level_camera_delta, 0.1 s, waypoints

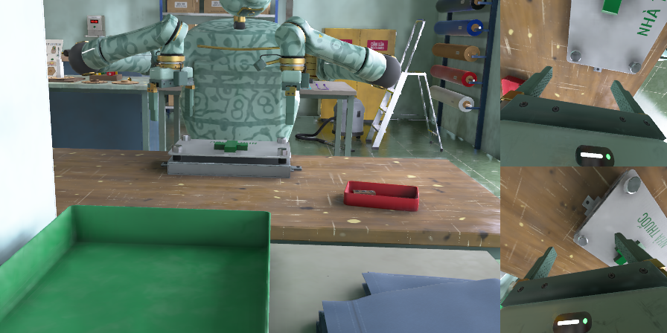R -200 223 1481, 0 100 0, 65 0 76, 110. L 109 222 1469, 0 100 -1, 8 1 100, 110. Base. Camera 377, 1 24 97, 100 -2 0

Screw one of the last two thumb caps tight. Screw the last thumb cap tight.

R484480524500499500501 L516480524501499500500 B500500500
